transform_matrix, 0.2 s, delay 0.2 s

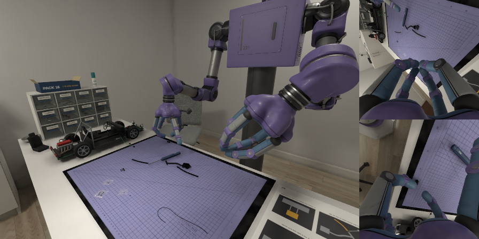R 522 -277 42, 12 2 -99, 89 -44 10, 26, tips 0 -23 163, 146 0 158, 0 23 163, -146 0 158. L 680 119 171, 21 -64 -74, -83 28 -47, 8, tips 0 14 179, 13 0 179, 0 -14 178, -13 0 179. Camera 1080 288 390, -72 -62 -31, -65 76 -3
right matrix: 0.430 0.894 0.124 0.522 0.900 -0.436 0.023 -0.277 0.074 0.102 -0.992 0.042; gripper: 0.026; thumb: 0.000 -0.023 0.163; index: 0.146 0.000 0.158; middle: 0.000 0.023 0.163; ring: -0.146 0.000 0.158
left matrix: -0.512 -0.834 0.207 0.680 -0.718 0.284 -0.636 0.119 0.471 -0.474 -0.744 0.171; gripper: 0.008; thumb: 0.000 0.014 0.179; index: 0.013 0.000 0.179; middle: 0.000 -0.014 0.178; ring: -0.013 0.000 0.179

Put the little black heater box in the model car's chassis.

right matrix: 0.160 0.986 0.036 0.519 0.987 -0.161 0.016 -0.278 0.022 0.033 -0.999 0.030; thumb: 0.000 -0.022 0.162; ring: -0.145 0.000 0.158
left matrix: -0.512 -0.834 0.206 0.680 -0.717 0.283 -0.636 0.119 0.472 -0.474 -0.743 0.171; middle: 0.000 -0.014 0.179
